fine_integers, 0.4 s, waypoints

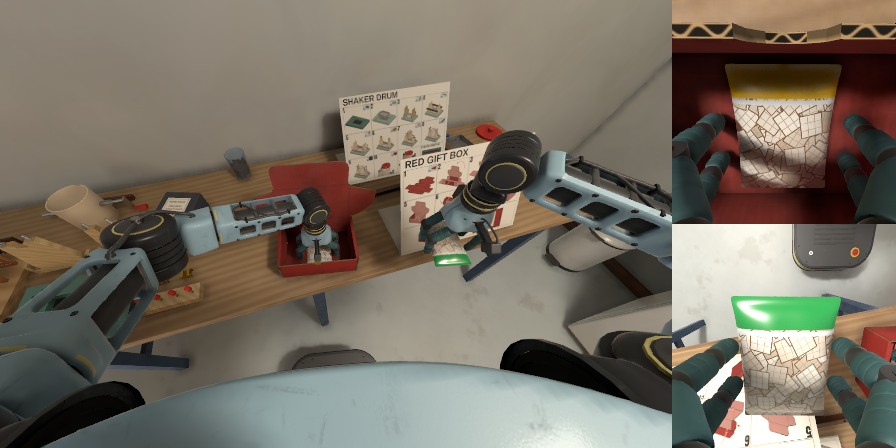R 350 -274 215, 0 0 -100, 0 100 0, 74, tips 19 -44 131, 19 47 131, -19 46 131, -19 -45 131. L 453 19 18, 0 0 -100, -1 100 0, 96, tips 18 56 131, 19 -56 131, -19 -56 131, -19 56 131. Base. Head -5 56. Camera 124 -8 651, 55 -5 -83, -9 -100 0
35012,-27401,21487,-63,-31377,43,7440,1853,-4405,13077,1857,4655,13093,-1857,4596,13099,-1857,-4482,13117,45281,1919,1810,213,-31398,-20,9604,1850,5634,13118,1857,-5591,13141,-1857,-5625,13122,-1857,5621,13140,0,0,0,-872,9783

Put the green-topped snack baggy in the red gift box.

35214,-26710,21306,-63,-31375,46,5957,1852,-3827,13090,1857,3697,13114,-1857,3687,13116,-1857,-3604,13124,44923,2134,9375,213,-31397,-15,9596,1851,5671,13109,1857,-5581,13139,-1857,-5707,13110,-1857,5742,13120,4,-5,0,-869,9782
